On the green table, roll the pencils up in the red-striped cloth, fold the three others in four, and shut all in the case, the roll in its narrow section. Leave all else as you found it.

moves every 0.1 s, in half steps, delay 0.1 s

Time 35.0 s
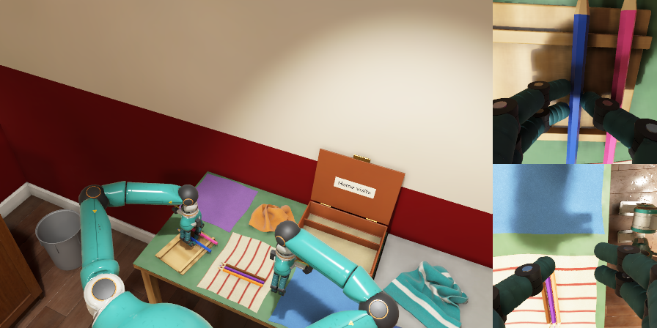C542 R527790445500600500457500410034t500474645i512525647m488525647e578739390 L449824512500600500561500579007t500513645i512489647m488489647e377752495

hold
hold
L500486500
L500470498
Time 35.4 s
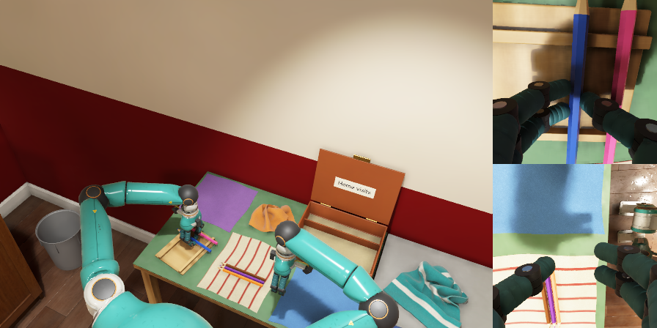C542 R527790445500600500457500410034t500474645i512525647m488525647e578739390 L449824512500600500561500579006t500513645i512489647m488489647e377752495

L510454492
L522452485500498500500
L539466472500494500500
L550484462500492500500
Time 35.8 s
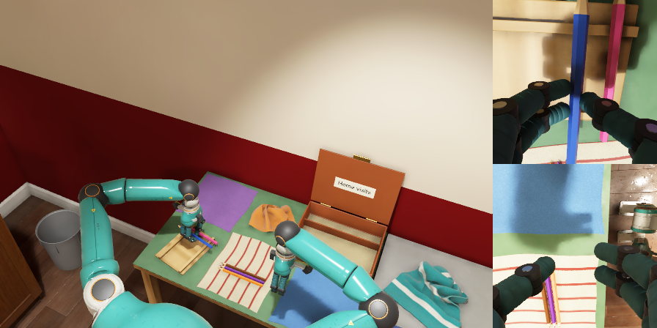C542 R527790444500600500457500410034t500474645i512525647m488525647e578739390 L453815509500600500560500580006t500512645i512489647m488489647e380749495

L557494458500492500500e552488508
L559498458500492500500e554488507
L557498458498492500500e558492506
L557500458498492500500e554496505
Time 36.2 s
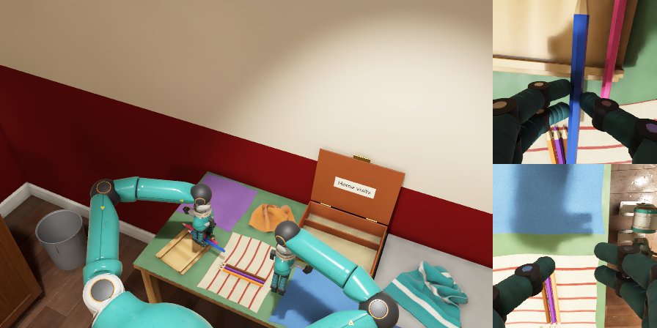C542 R527790444500600500457500410034t500474645i512525647m488525647e578739390 L465814500500600500555500583006t500512645i512489647m488489647e392747496

L557498458500492500500e557492501
L557498458500492500500
L559498458500492498500
L559498458499492498500
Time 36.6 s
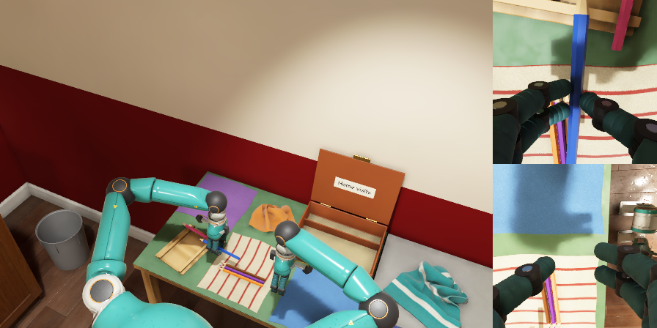C542 R527790444500600500457500410034t500474645i512525647m488525647e578739390 L477813491499600500550500587006t500512645i512489647m488489647e405745496

L557498458498492500500
L555500458500492500500
L554512461500492498500
L547526466500494498500
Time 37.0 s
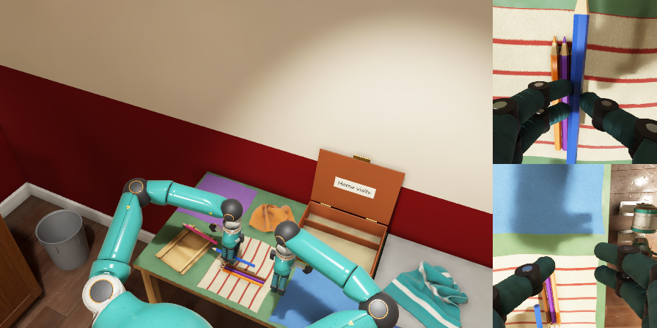C542 R527790445500600500457500410034t500474645i512525647m488525647e578739390 L490813482500600500544500590006t500512645i512489647m488489647e418746494

L529540480500496500500
L512548493
L502542499
L498530500
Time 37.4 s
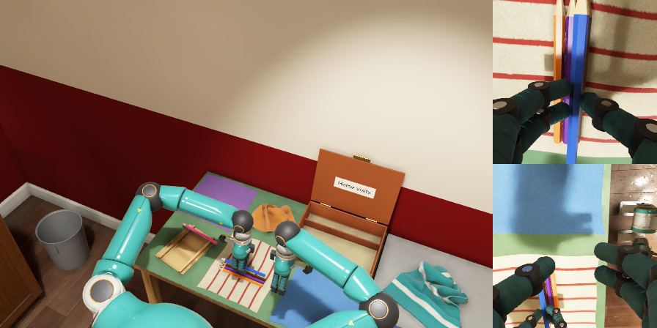C542 R527790445500600500457500410034t500474645i512525647m488525647e578739390 L495822478500600500542500591006t500512645i512489647m488489647e423750494

L500514500
L500506500
hold
hold
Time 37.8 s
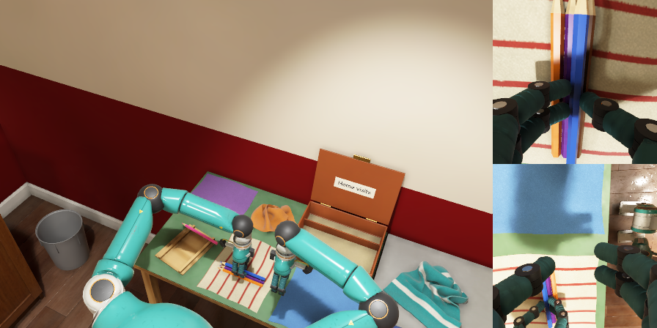C542 R527790445500600500457500410034t500474645i512525647m488525647e578739390 L495825478500600500542500591006t500512645i512489647m488489647e423751495

Lt500494498i500505498m500505498
Lt500498499i500502499m500502499
Lt500501500i500499500m500499500
Lt500502500i500498500m500498500
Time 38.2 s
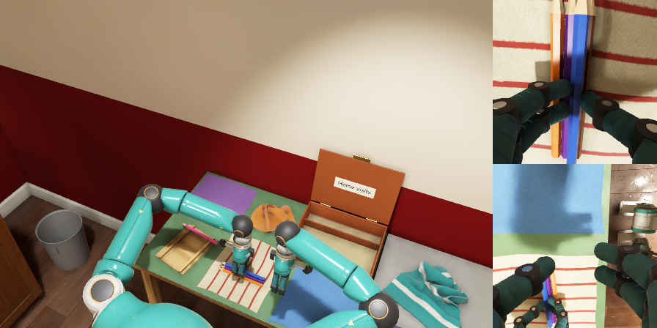C542 R527790445500600500457500410034t500474645i512525647m488525647e578739390 L495825478500600500542500591008t500514645i512489647m488488647e423751495

Lt500503500i500496500m500496500
Lt500504500i500495500m500495500
Li500495500m500495500
Lt500503500
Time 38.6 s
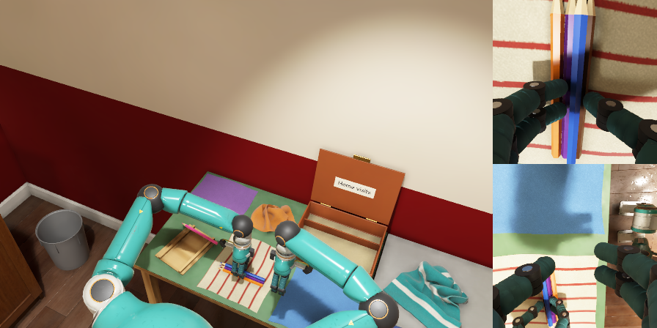C542 R527790445500600500457500410034t500474645i512525647m488525647e578739390 L495825478500600500542500591016t500517645i512484647m488484647e423751495

hold
hold
hold
hold
L500482500e501486496
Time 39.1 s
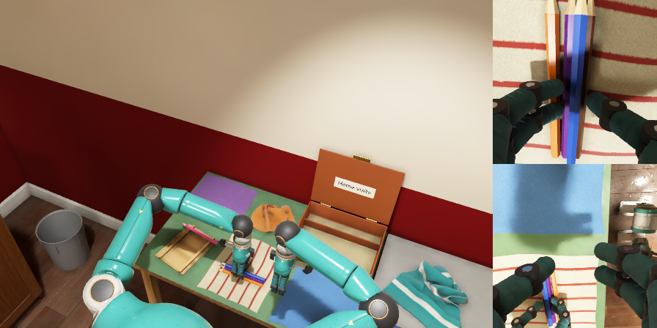C542 R527790445500600500457500410034t500474645i512525647m488525647e578739390 L495825478500600500542500591019t500519645i512482647m488482647e423751495

L498464501e493472494
L489452512500502500500e482474498
L476450523
L460464540500504500500
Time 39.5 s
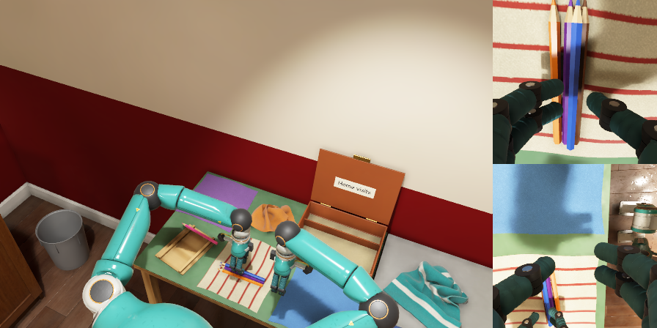C542 R527790444500600500457501410034t500474645i512525647m488525647e578739390 L493816481500600500543500590019t500519645i512482647m488482647e419746494

L447486551500506500500
L443496557500508502500
L443498558500508502500
L443498557500506500500
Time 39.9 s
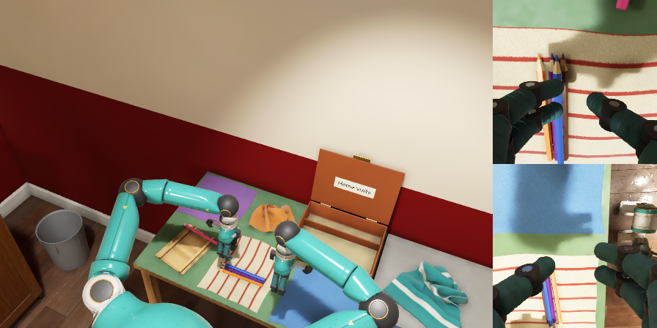C542 R527790445500600500457500410034t500474645i512525647m488525647e578739390 L481813493500600500548500588019t500519645i512482647m488482647e406747496

L442498556500506500500
L443498558502508500500e445500499
L443500558502508500500e450496496
L443498557500506500500e451502497
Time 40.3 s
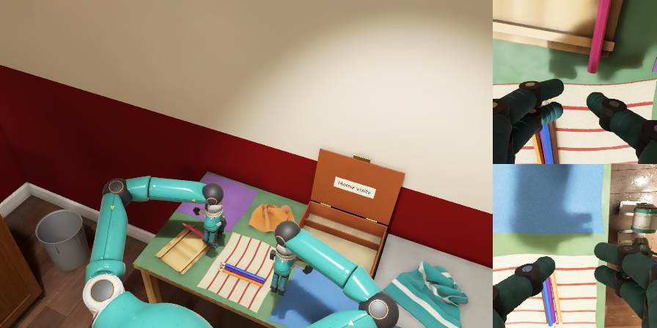C542 R527790445500600500457500410034t500474645i512525647m488525647e578739390 L468813505500600500553500585019t500519645i512482647m488482647e394747497

L443500557500506500500
L443506557502508500500
L448516554501506502500
L465534537500504502500
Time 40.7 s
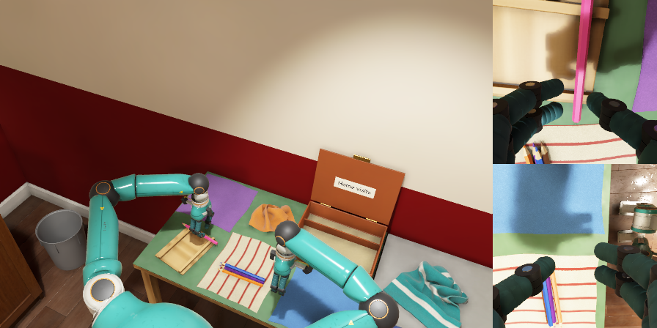C542 R527790445500600500457500410034t500474645i512525647m488525647e578739390 L456815517500600500557500582019t500519645i512482647m488482647e384749496

L484550517
L494546507
L498532501
L500516500
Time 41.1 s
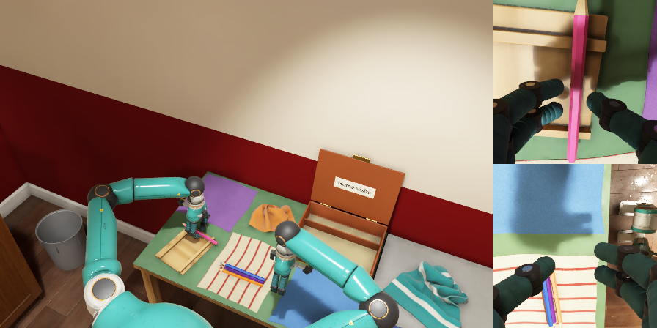C542 R527790445500600500457500410034t500474645i512525647m488525647e578739390 L454824520500600500557500582019t500519645i512482647m488482647e383753497

hold
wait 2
Lt500495500i500505500m500505500
hold
Lt500495500i500505500m500505500
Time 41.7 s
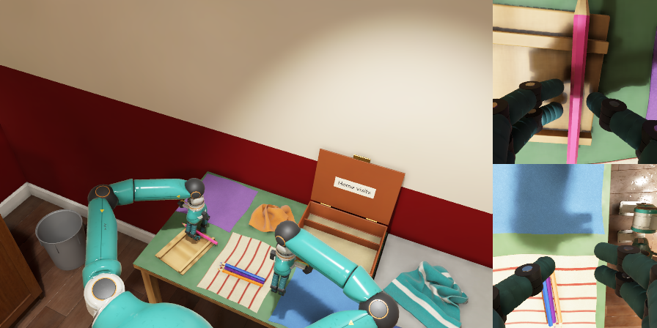C542 R527790445500600500457500410034t500474645i512525647m488525647e578739390 L454824520500600500557500582016t500517645i512484647m488484647e383754497

Lt500495500i500506500m500505500
Lt500495500i500505500m500505500
Lt500499500i500501500m500505500
Lt500497498i500503498m500502498
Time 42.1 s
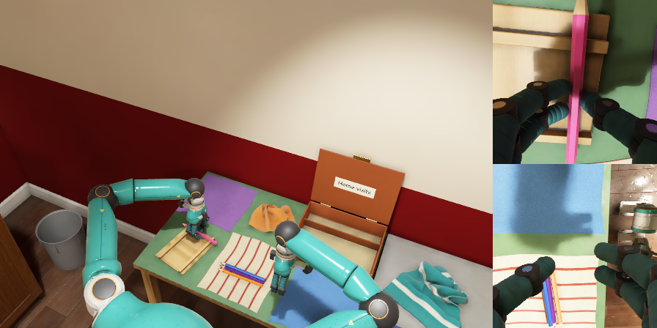C542 R527790444500600500457500410034t500474645i512525647m488525647e578739390 L454824520500600500557500582008t500513646i512488648m488488647e383754497

L500502500t500494496i500505497m500504497
Lt500490496i500507497m500505497
Lm500506498
hold
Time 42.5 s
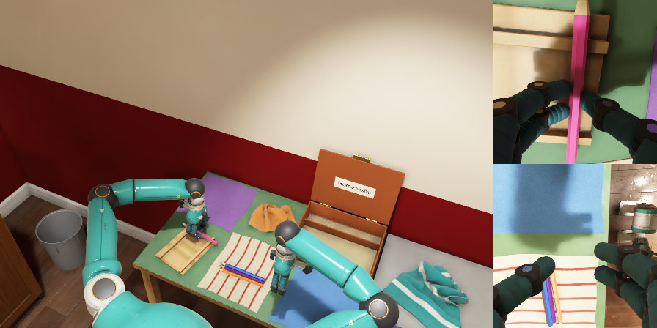C542 R527790445500600500457500410034t500474645i512525647m488525647e578739390 L454824520500600500557500582006t500512645i512489646m488489646e383754497

Lt500492497
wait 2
L500486500
L500468498
L509454490502498499500
L520452478e506470493
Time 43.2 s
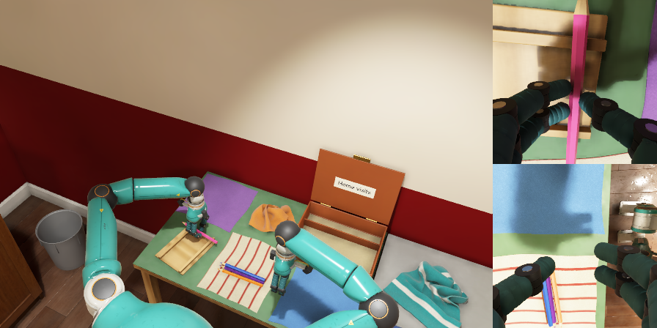C542 R527790445500600500457500410034t500474645i512525647m488525647e578739390 L454820519500600500557500582006t500512645i512489646m488489646e383752496

L532466462505496497500
L543484450510494494500
L548494446510494494500
L548498444510494494500
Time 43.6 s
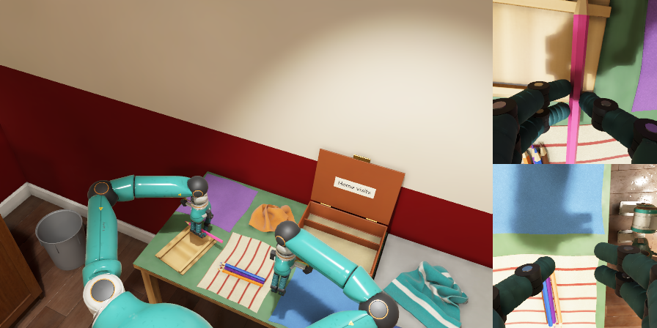C542 R527790445500600500457500410034t500474645i512525647m488525647e578739390 L462814511503600506554494584006t500512645i512489646m488489646e387747496

L548498444510494494500
L548498444508494494500
L548500444508494494500
L548500446510494494500
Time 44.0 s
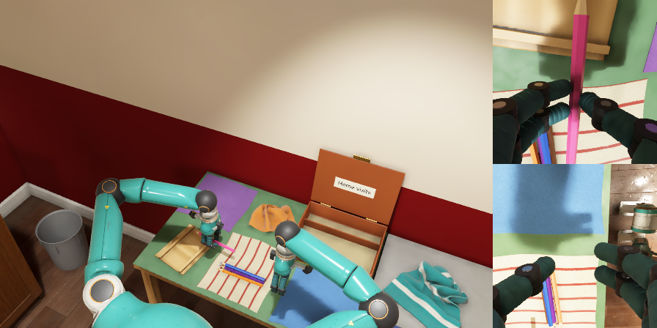C542 R527790445500600500457500410034t500474645i512525647m488525647e578739390 L472813498507599513550486586006t500512645i512489646m488489646e395746496

L548498446510494494500e552484496
L548498444508494494500e557482493
L548498444508494494500
L548500444510492494500
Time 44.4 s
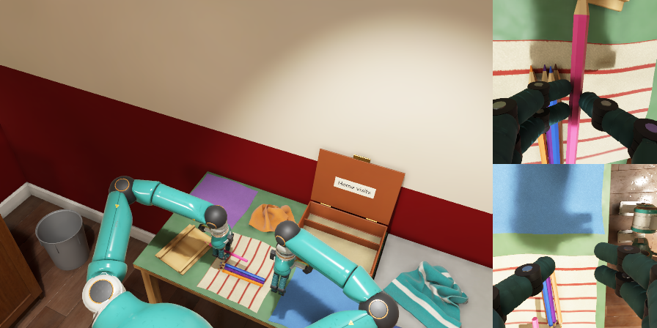C542 R527790445500600500457500410034t500474645i512525647m488525647e578739390 L483813486510597520545477586006t500512645i512489646m488489646e407742495

L548508446510492494500
L543518450508494494500
L528534468505498495500
L514546485502500499500
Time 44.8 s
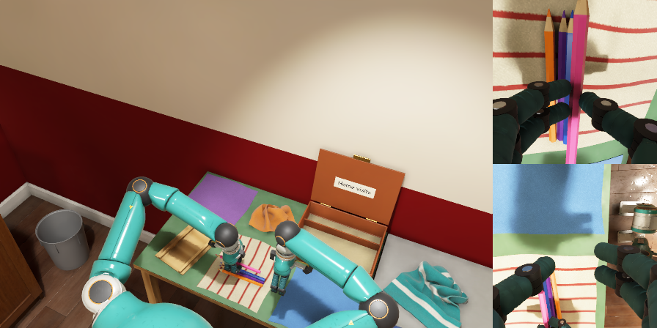C542 R527790444500600500457500410034t500474645i512525647m488525647e578739390 L493816476513595527540470587006t500512645i512489646m488489646e420743493

L503544495e516520502
L500530500e506510501
L500514500
L500504500
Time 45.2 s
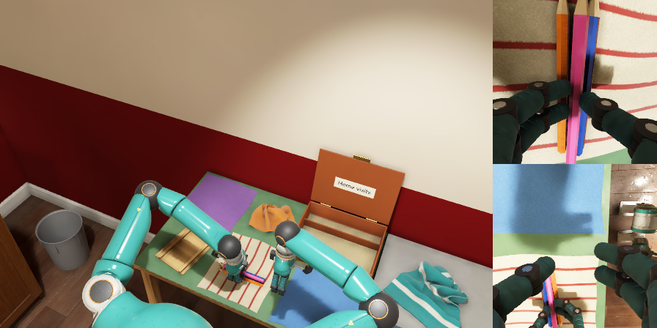C542 R527790445500600500457500410034t500474645i512525647m488525647e578739390 L493824475513595528540469586006t500512645i512489646m488489646e423746493

hold
hold
Lt500496498i500503499m500503499
Lt500499500i500501500m500501500
Lt500502500i500498500m500498500
